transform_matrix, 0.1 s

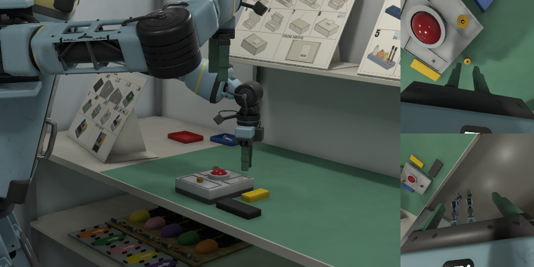R 445 -168 1172, 0 0 -100, 0 -100 0, 110. L 609 251 841, 1 1 -100, 43 90 1, 28. Base. Camera 214 -1504 1362, 14 96 -23, 99 -14 2
right matrix: 1.000 0.000 0.002 0.445 0.000 -1.000 0.002 -0.168 0.002 -0.002 -1.000 1.172; gripper: 0.110
left matrix: -0.905 0.426 0.007 0.609 0.426 0.905 0.009 0.251 -0.003 0.011 -1.000 0.841; gripper: 0.028
base: 0.000 0.000 0.000

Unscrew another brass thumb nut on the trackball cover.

right matrix: 1.000 0.000 0.002 0.445 0.000 -1.000 0.001 -0.168 0.002 -0.001 -1.000 1.172
left matrix: -0.747 0.665 0.003 0.601 0.665 0.747 0.012 0.252 0.006 0.011 -1.000 0.874; gripper: 0.031
